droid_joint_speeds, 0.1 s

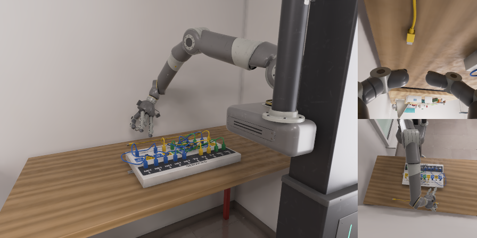R joints -25 65 -12 64 36 73 132, 682 386 97, -14 59 -80, -97 -25 -1, 23, tips 0 -24 158, 30 125 157, 0 22 160, -30 124 157. Torso joints 812. Base. Camera -394 561 404, 90 -37 -23, -38 -92 -1

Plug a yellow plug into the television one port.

[-0.07, 0.39, -0.12, -0.44, -0.13, 0.17, 0.43, 0.85, 0.000, 0.000, 0.000, 0.000, 0.000, 0.000, 0.000, 0.000, 0.000, 0.000, 0.000, 0.000, 0.002, 0.000, 0.000, 0.00]
